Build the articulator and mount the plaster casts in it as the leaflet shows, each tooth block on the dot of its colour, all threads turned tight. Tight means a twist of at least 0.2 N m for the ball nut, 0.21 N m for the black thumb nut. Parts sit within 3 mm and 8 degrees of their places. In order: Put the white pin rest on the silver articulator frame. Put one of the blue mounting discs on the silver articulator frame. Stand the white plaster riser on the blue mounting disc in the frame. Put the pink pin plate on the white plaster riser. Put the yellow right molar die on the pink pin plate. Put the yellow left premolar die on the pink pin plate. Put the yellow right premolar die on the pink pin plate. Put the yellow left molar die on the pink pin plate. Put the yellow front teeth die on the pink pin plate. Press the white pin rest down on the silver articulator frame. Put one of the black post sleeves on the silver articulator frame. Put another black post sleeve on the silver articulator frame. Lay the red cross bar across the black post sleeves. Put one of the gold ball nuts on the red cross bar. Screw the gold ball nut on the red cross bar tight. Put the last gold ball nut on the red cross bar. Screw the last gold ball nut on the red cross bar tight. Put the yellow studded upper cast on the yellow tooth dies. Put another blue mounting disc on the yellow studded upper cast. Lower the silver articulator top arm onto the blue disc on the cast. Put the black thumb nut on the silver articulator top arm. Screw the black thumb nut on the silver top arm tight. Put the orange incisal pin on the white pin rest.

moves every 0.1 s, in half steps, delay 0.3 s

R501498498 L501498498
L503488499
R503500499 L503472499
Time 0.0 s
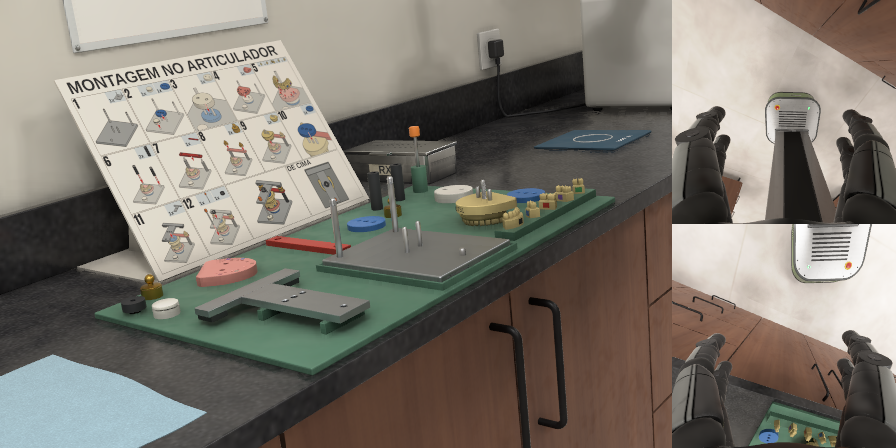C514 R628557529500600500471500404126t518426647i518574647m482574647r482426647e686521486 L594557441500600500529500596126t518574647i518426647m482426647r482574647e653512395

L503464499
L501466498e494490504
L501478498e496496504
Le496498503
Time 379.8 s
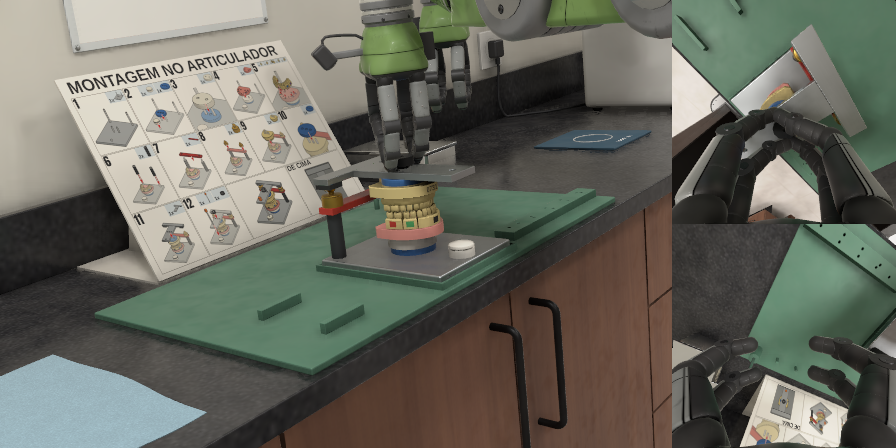C514 R536543575500600500480500402051t519466633i518533633m482534633r482467633e586500519 L513545505500600500483500599000t520495642i518488648m482503643r482511648e543500436

L499502497500538500500
L499502497500536500500
L498502499500524500500
hold
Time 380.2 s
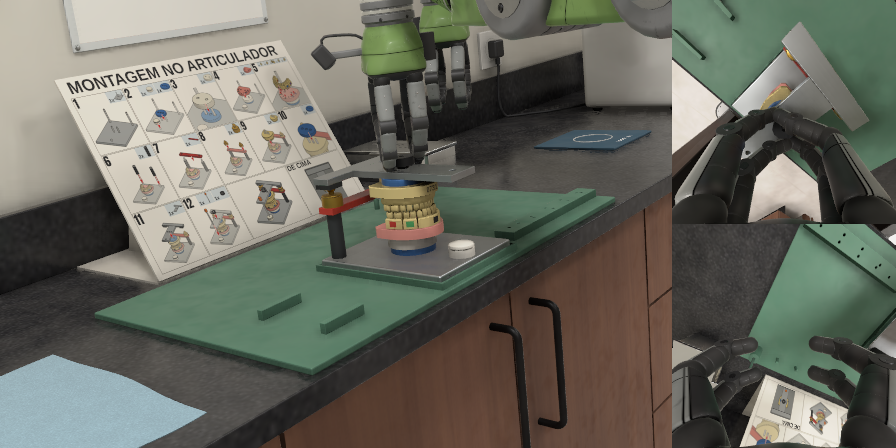C514 R536543575500600500480500402051t519466633i518533633m482534633r482467633e586500519 L513545505500600500500500600000t520494641i518488648m482504642r482511648e543499435

hold
hold
hold
hold
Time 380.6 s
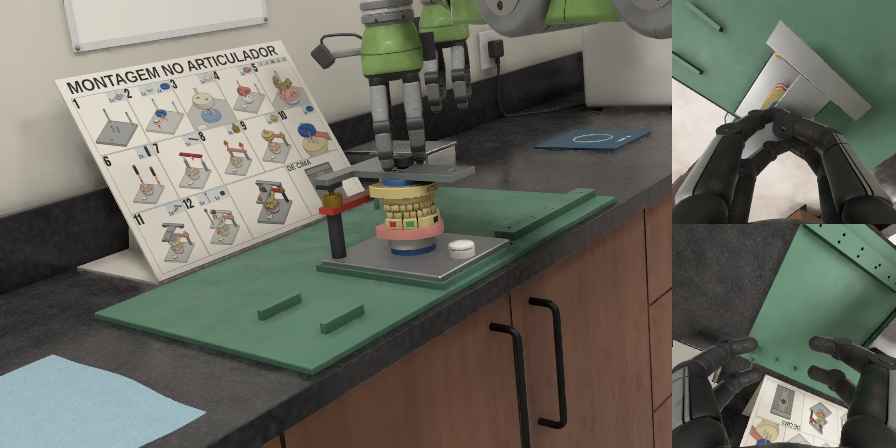C514 R536543575500600500480500402051t519466633i518533633m482534633r482467633e586500519 L513545505500600500510500600000t520494641i518488648m482504642r482511648e543499436

Re499498502 L499502497500518500500e498512504
L499502497500534500500
L498502499500540500500
L498502499500536500500
L498502499502524501500
hold
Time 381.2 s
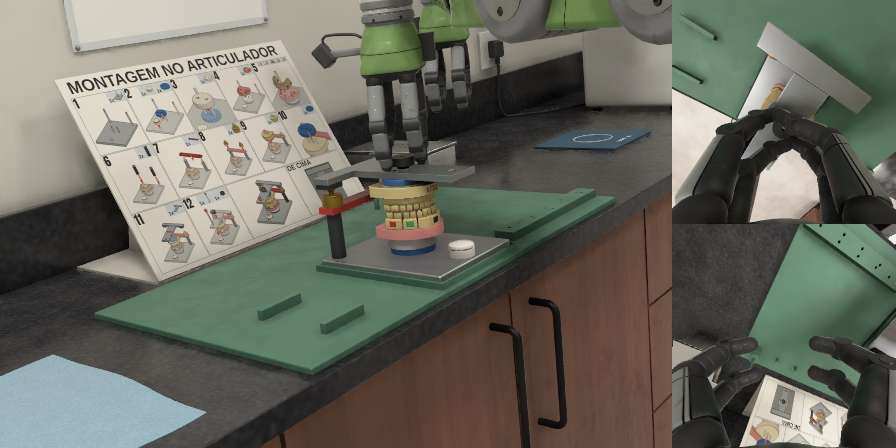C514 R536543575500600500480500402051t519466633i518533633m482534633r482467633e586499519 L513545505500600500527500596000t520494641i518488648m482504642r482512648e543499436

hold
L498502499500516500500t499488492m500523484r500461475
L498502499500530500500t499498497i500529483m500512491r500472483
L498502499500534500500t499517503i500505494m500488501r500495494
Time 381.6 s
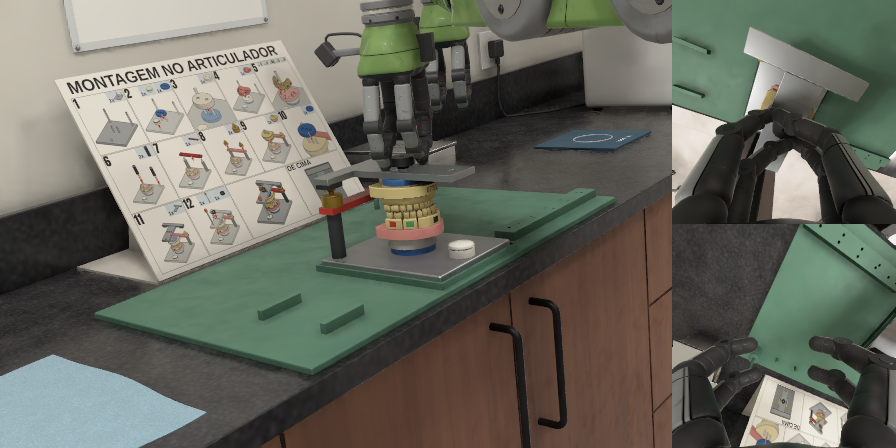C514 R536543575500600500480500402051t519466633i518533633m482534633r482467633e586499519 L513545505500600500537500593000t520494641i518488648m482505642r482512648e543499436

L498502499500534500500t499529505i500488498m500471504r500512498
L498502499500534500500i500485499m500470505r500514499
L499500497500530500500t499522504i500484501m500474505
L501496498500518500500t499510502
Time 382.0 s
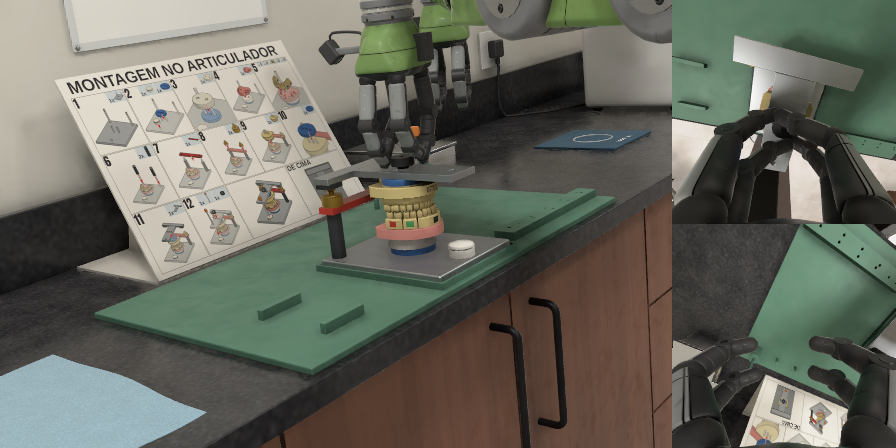C514 R536543575500600500480500402051t519466633i518533633m482534633r482467633e586499519 L513544505500600500556500583002t520507643i518489645m482498642r482513645e543499436

Lt499504500i500497500m500495500
Lt499500500m500499500
Lm500501500e495534506
Le495534506
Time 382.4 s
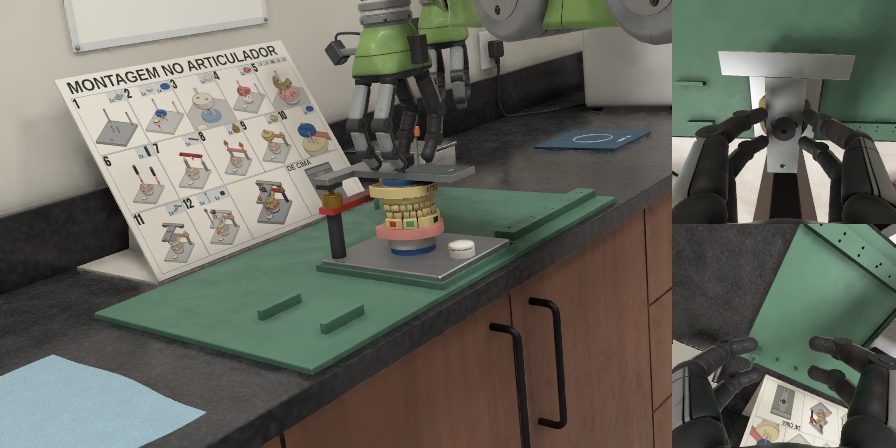C514 R536543575500600500480500402051t519466633i518533633m482534633r482467633e586499519 L513545505500600500567501574038t519527647i518473646m482473646r482526646e543499436

hold
Le496526504
Le496526504
hold
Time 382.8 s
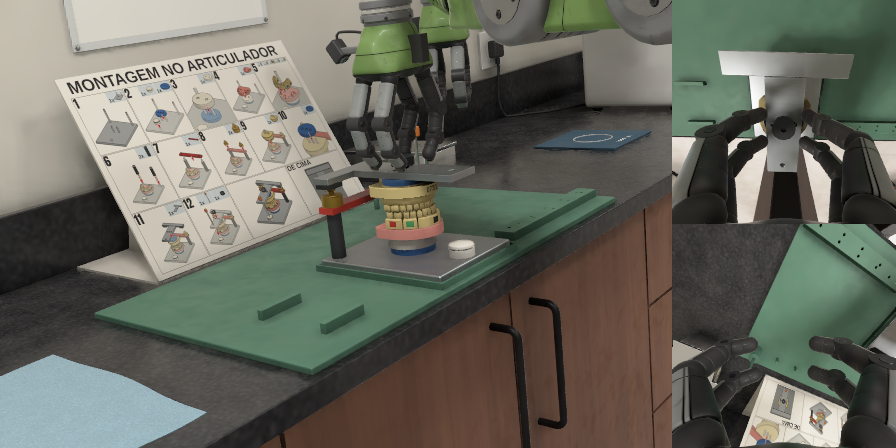C514 R536543575500600500480500402051t519466633i518533633m482534633r482467633e586499519 L513544505500600500567501574037t518527647i518473646m482473646r482527646e543500436

hold
Ri500501500
Rt500495505i500505505m500505505r500495505
Rt500483512i500518512m500517512r500482512
Rt500472514i500527514m500526514r500473514
Rt500467508i500530509m500530509r500470509
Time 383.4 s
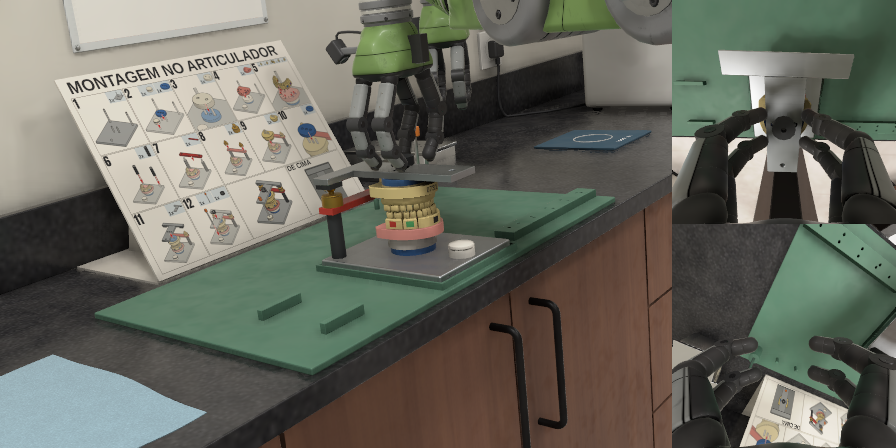C514 R536543575500600500480500402051t519466633i518533633m482534633r482467633e586499519 L513545505500600499567501574037t518527647i518473646m482474646r482527646e543500436

Ri500520504m500520504
Rt500487499i500514500m500514500r500486500
hold
hold
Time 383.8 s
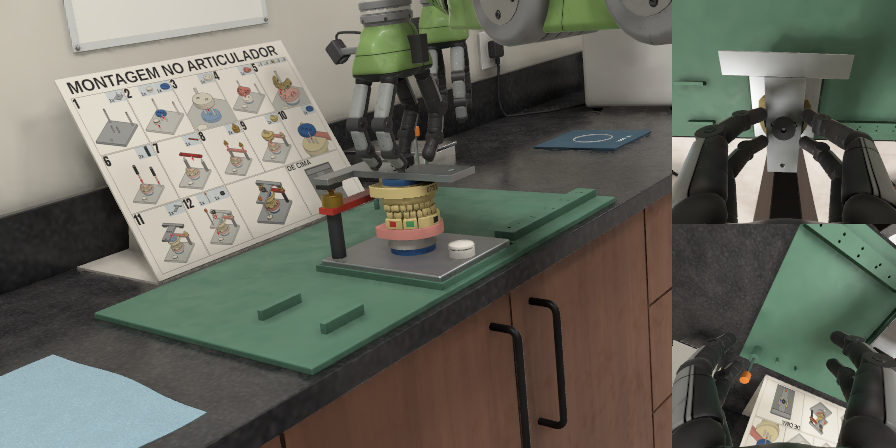C514 R536543575500600500480500402121t519431647i518567647m482568647r482433647e586499519 L513545505500600499567501574037t518527647i518473646m482474646r482527646e543500436

hold
R500498500t500506500i500497500m500497500r500503500 L502484496
R497498501t500512500i500491500m500492500r500509500 L502468496
R496498503501500503500t500512500i500488500m500489500r500512500 L497458496502498501500
R496498503t500510500i500489500m500490500r500511500 L494458495502494501500
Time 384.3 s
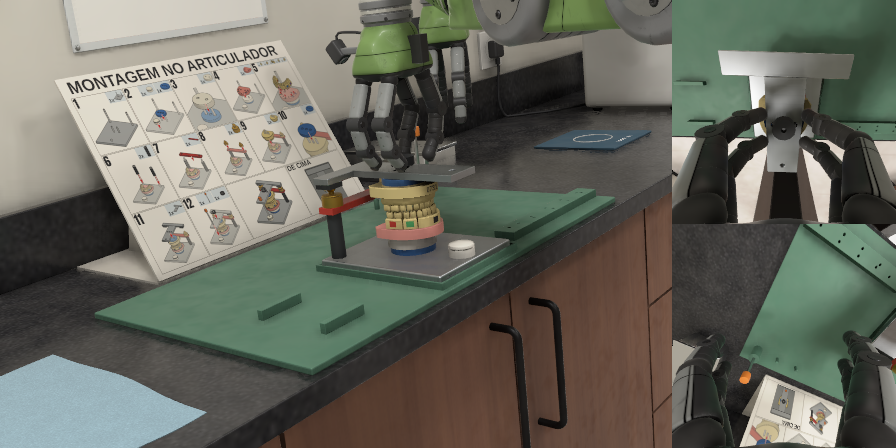C514 R536543575500600500480500402126t519426646i518574647m482574647r482426647e586499519 L513545505500600499567501574037t518527647i518473646m482474646r482527646e543500436

R496496504502500505500t500506500i500489499m500490499r500511499 L483470485500484500500
R494496508502500505500t500505500i500489500m500490500r500511500e501502503 L470486476498472499500e486506502
R491498509502500505500t500504500i500489500m500490500r500511500e497504510 L454494466498458499500e489504504
R490496511502500505500t500505500i500488500m500489500r500512500 L442496460500446500500
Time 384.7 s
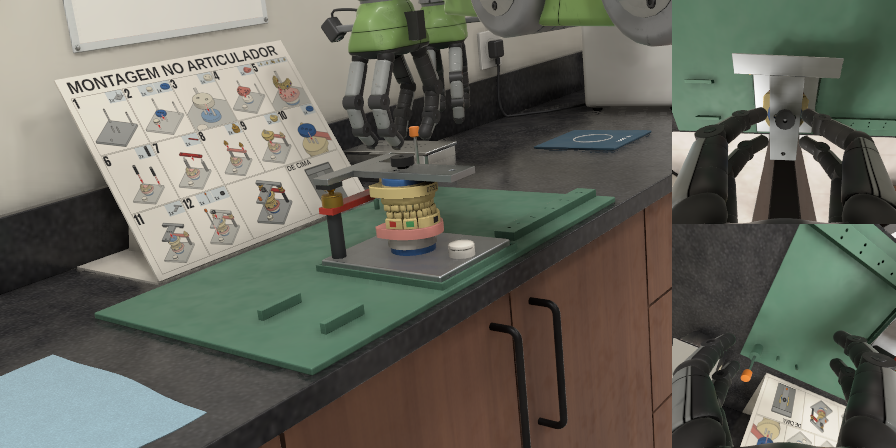C514 R535543576499600501480500402105t519440647i518561647m482562647r482439647e586500520 L512536504499600501564500577037t518527647i518473646m482474646r482527646e542498437

R488496510501500507500t500507500i500489500m500489500r500512500 L434502454500438500500
R487496512502500510500t500508500i500488500m500489500r500512500 L429512449500434500500
R487498516502500510500t500508500i500488500m500489500r500512500 L426516447500432500500
R487494518502502510500t500508500i500488500m500488500r500512500 L426518447500432500500
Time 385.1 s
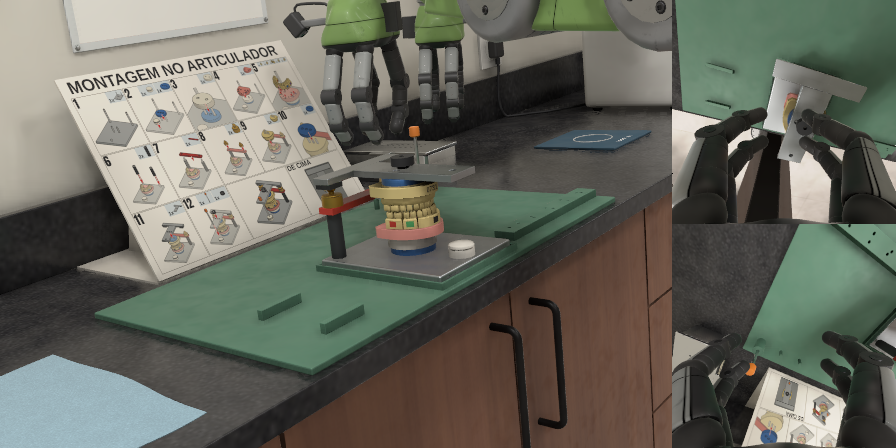C514 R533542579494600502480500402085t519446647i518547647m482549647r482453647e586500522 L501535497500600500536500593037t518527647i518473646m482474646r482527646e538500435

R485496517502502510500t500508500i500488500m500488500r500512500 L426520447500430500500
R485496517504500511500t500509500i500488500m500488500r500512500 L424520446499430502500e471510490
R484496519504500511500t500512500i500495500m500488500r500505500e499500506 L424520446499430502500e470504489
R484496519504500511500t500512500i500494500m500494500r500506500e499496506 L426520447499430502500e469502491
